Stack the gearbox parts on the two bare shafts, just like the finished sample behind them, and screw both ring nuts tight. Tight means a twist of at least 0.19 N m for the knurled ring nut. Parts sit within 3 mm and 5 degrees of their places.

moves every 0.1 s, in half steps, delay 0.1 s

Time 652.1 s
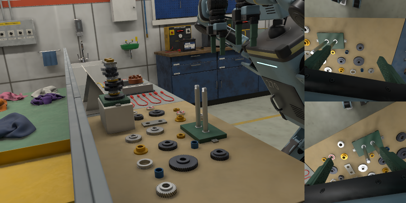C515 R573529557501600499509499400110e576495631 L586518497500600500509500400110e606492430

hold
R502494499e475528489 L501494502e464526506
R502478499e443562467 L503480501e439540513
R499468498500500500500e443560459 L499470498500500500500e460512511
R497470499e472522474 L497470499e493480504
R502482499 L500480500e503480501
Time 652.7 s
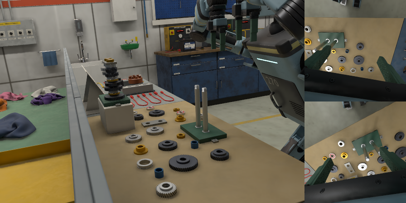C515 R573524557500600499509499400110e567504626 L585513497499600500509500400110e598496431

R501496502
R498502501
L497502499
hold
hold
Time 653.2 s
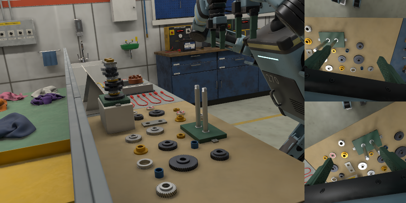C515 R573523557500600499509499400110e566504625 L585512497500600499509500400110e599493432

B500499501
B501495504
B502489508
B503483512
B503477516
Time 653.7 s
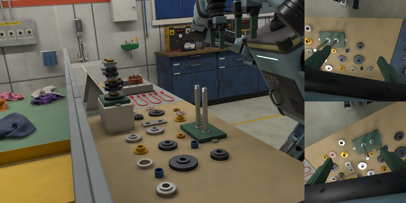C515 R572523558500600500510500401110e565504625 L585512499499600500510500401110e599493433

B504473519
B505470522
B506467524
B506466525
B506465526
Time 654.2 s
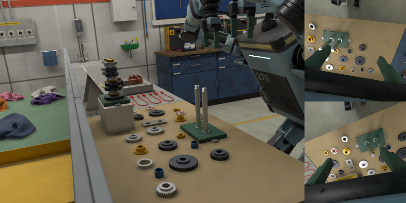C515 R567523567500600500518500402110e555504632 L585511508499600500518500402110e604493443

B506466525
B506468524
B505471521
B504474518
B503479515
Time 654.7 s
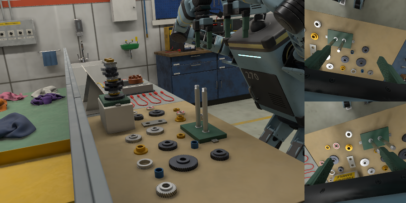C515 R560523575501600500527499404110e542504640 L583511519500600499527499404110e608493455

B503484512
B502490508
hold
hold
hold
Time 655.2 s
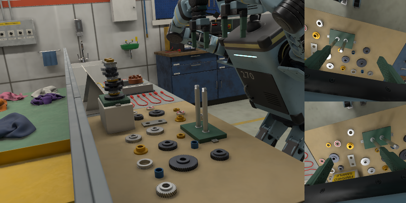C515 R557523578501600500530499405110e536504642 L582511522500600499530499405110e609493461

hold
hold
R498500501500516500460e508482507 L491504489500500500460
R500500500501536502460e518460524 L486510471500498500460e514510483
R502500499501566502460e530442534 L476526452501494497462e521520472
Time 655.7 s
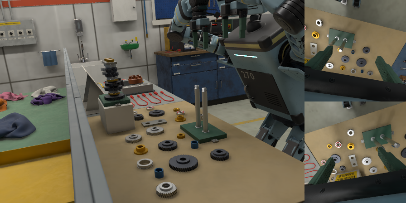C515 R558523578500600500522500402095e537502643 L581512520500600499530500405094e610494460

R500500500500594500460e531446531 L468542442502488495500e530522467
R498500501497606499472 L470562455504478491500e524528469
R498500501498608501500 L476568472508470489500e511532475
R500500500500604500500e517476509 L474558478507470487500
R500500500498602501500 L468542475507470487500
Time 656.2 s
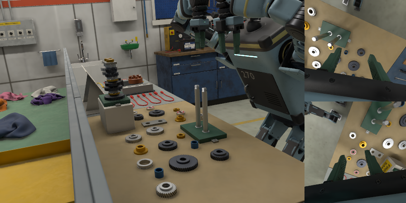C515 R558523578500600500437500423045e544490650 L574526509508600504548500412063e615501453

R500500500498602501500 L457526467508468489500e500510496
R498500501498602501500 L448516460508468489500e502500499
R493504508497572499500 L444516458510468490500e494506501
R486512519497532499500e497514527 L444522458510468490500e488514500
R473524538493512499500e481544547 L446530461510468490500
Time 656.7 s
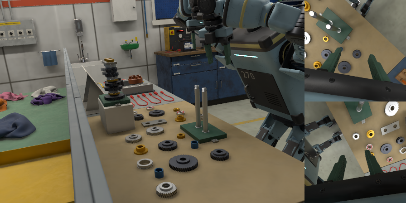C515 R557523579500600499400500493045e549484653 L561533499516597517572500430063e614504451

R459534555488510500500 L451540465511468491500
R453542567487510501500 L455548468511466491500
R450544571487510501500 L457552469512466493500
R447544570487512501500 L458556470513468495500
R447544570487512501500 L460560469513468495500
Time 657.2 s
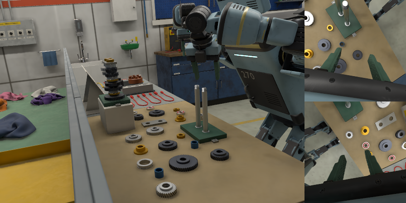C515 R545534595499599488400500503045e547498673 L548545490516593533590500456063e611512450

R446546569487512501500 L461564471513468495500
R446546567487512501500e537554575 L461564471514468497500
R442546564485514502500e543548570 L461566471514466497500
R438546562486514503500 L462566473515466498500
R434548559486512503500 L462566473515468498500
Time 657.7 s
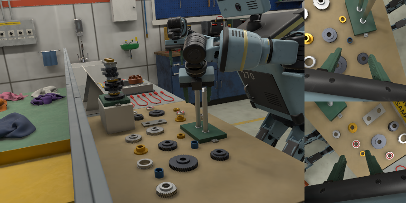C515 R529547614496597474401500515045e555514695 L538563482507587549599500486063e610522449

R431550557486512503500 L461570471515468498500
R430548550486514503500 L460568474514468501500
R427548545486514503500 L462570473515466503500
R424548540487514505500 L464568472515466503500
R419550536485514506500 L464570472515466503500
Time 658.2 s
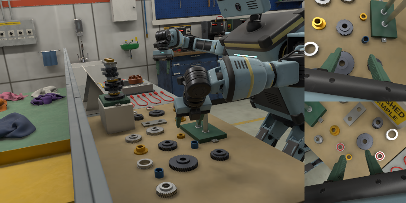C515 R510560628490592463404501527045e564525705 L527581474490578561599500517063e609534448

R415550529485514506500 L464566476512470505500
R412550523485514506500 L470558480510474506500
R411548517485514506500 L481546486509482504500
R410546511488514507500e472506479 L492532493505488502500
R409546505488514507500e466506471 L496516497
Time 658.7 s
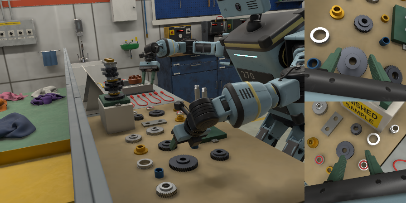C515 R486574635480586452408501540045e562531704 L520597469473571565592500539063e609545449

R408544499486514508500e460512465
R408546499486514508500
R408546499487514510500
R407548497489514509500
R409548496489512509500
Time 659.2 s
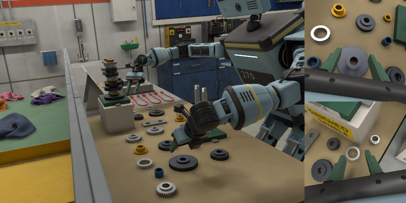C515 R461587636468578446414500551045e551535694 L519598468472571565591500540063e609546449

R416544494488512507500
R428540494490512506500
R451534495492508507500
R477524496496504505500
R492512498
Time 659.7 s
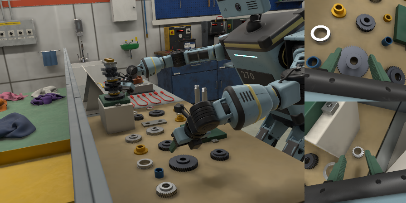C515 R443599636459571443419500558045e541545679 L519598468472571564591500540063e609546449

hold
hold
hold
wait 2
L501508502
L502518503
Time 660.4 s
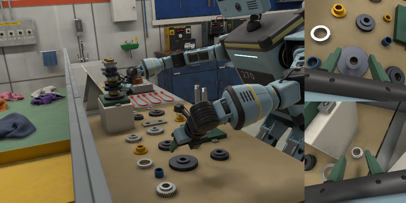C515 R443600636459571443419500559045e540546677 L519598468472571565591500540063e609546449

L505532504
L505540504
L503536501
L502528499
L500520500
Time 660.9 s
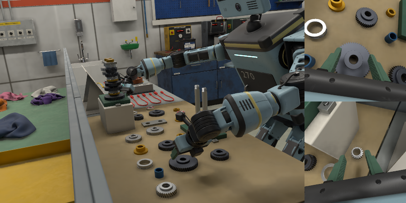C515 R443600636459571443419500559045e540546677 L520606469472571565592500540063e609550450

L500514500
L500506500e498496501
hold
hold
hold
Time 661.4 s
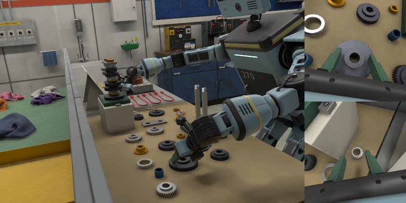C515 R443600636459571443419500559045e540546677 L520609469472571565591500540063e608551450

L500500500500500500471
hold
hold
hold
L500492500
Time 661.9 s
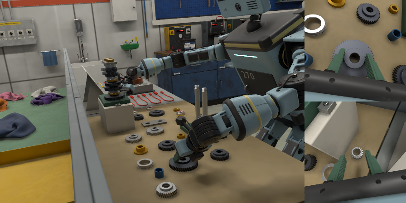C515 R443600636459571443419500559045e540546677 L520609469472571565591500540047e608551450

L501478502
L504450511
L513418527
L523402542501502502500
L530400550
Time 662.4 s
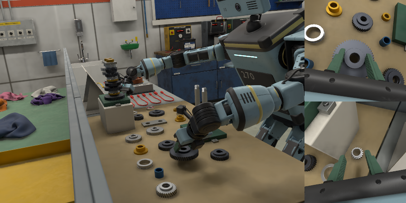C515 R443600636459571443419500559045e540546677 L522598473472571564591500540047e612546447

L531402556503504501500
L531406556e528458484
L530408559501502502500e527456487
L533408559501502502500e522460490
L535412563e515468494
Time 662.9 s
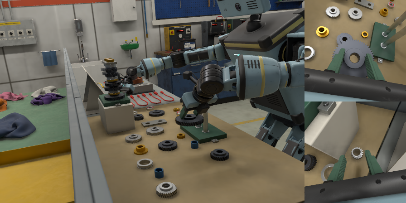C515 R443600636459571443419500559045e540546677 L531573489473571565592500538047e621535442

L536414565503504501500e510466497
L537418571
L542426575500502500500
L545438580501502502500
L548462587503504501500
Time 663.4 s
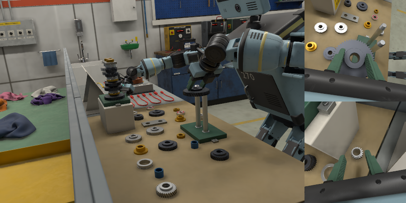C515 R443600636459571443419500559045e540547678 L541553508474571565593500536047e625526441

L548480587
L544484579500502500500
L532492558500502500500e490480508
L517504531
L506508510
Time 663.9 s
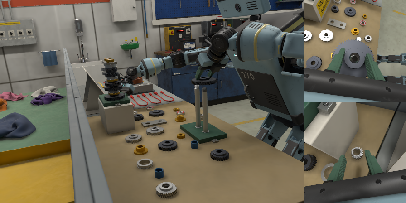C515 R443599636459571443419500559045e540546677 L552549529476571566594500534047e623521442

hold
hold
hold
hold
L502508503
L501522506
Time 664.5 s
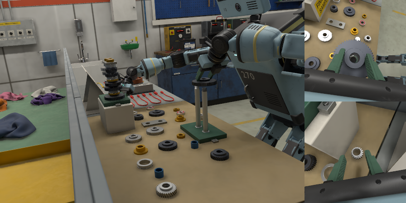C515 R443600636459571443419500559045e540546677 L552551529476571566594500534047e623521442

L501522506
L501514502
L502512499
L501516497
L501522497
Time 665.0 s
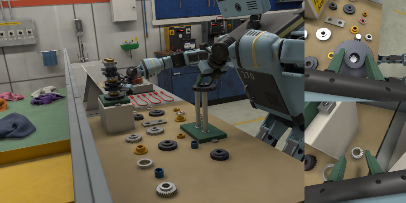C515 R443600636459571443419500559045e540546677 L552557530476571566594500534047e622523442

L500532500
L500554500
L502576499e501526497
L502586499e501532497
R499502498 L502584499e497532499
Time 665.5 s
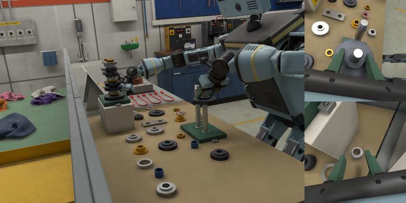C515 R443600636459571443419500559045e540546677 L552573530476571566594500534047e622528442

R493506492 L502586499
R487514484 L502584499
R480528477 L502582499
R477542471 L502580499
R484542479 L502554499
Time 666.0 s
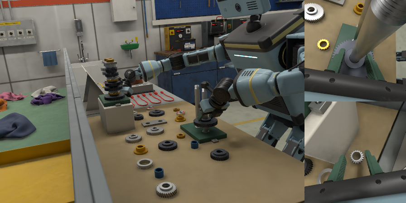C515 R439605632459571443419500559045e538549671 L552597530476571566594500534047e620539442

R493540492 L502528499
R498526501 L502510499
R500516500 L502504499
R500506500 L502500499
hold
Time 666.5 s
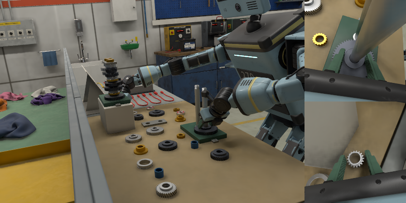C515 R438612630459571443419500559045e535554660 L552604530476571566594500534047e619543443

hold
R500500500
R500500500500500500477 L501504502500500500515
hold
L500504500
hold
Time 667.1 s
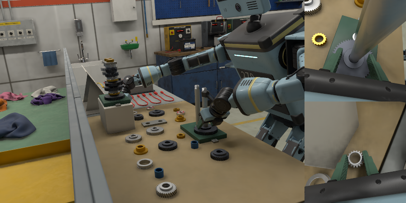C515 R438613630459571443419500559034e535555660 L553604530476571567594500534062e619544443

R498498501 L501504497
R505492509 L504496486e510488494
R515480519 L506488474
R528464530 L500478454500492500500
R543456536498498501500 L494476439500486500500
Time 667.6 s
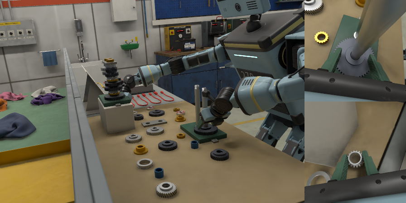C515 R439611632459571443419500559034e537553666 L553602527476570567594500534062e622542442

R559448524498494501500 L479478436500480500500
R574448502499488498500e545456585 L460488440499472498500
R583450481499484498500 L448494444500466500500
R589454467499482498500 L446500448500464500500
R588458456500482500500 L449504453500466500500
